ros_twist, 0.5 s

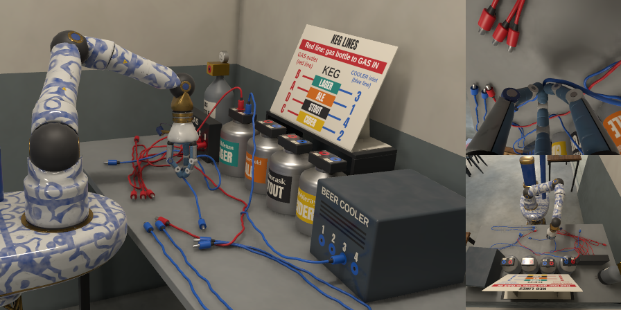R 468 206 839, -2 -17 -99, 100 -9 0, 0, tips 0 -9 147, 6 6 147, -5 2 147. Base. Camera -212 -1285 1478, 46 82 -33, 88 -47 6

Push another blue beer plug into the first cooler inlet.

twist: {linear: {x: 0.005, y: 0.028, z: -0.108}, angular: {x: -0.28, y: 0.03, z: -0.01}}
gripper: {position: 0.000}
thumb: {thumb_x: 0.000, thumb_y: 0.000, thumb_z: 0.000}
index: {index_x: -0.002, index_y: -0.001, index_z: -0.002}
middle: {middle_x: 0.000, middle_y: 0.000, middle_z: 0.000}
cmd_vel: {linear: {x: 0.000, y: 0.000}, angular: {z: 0.000}}
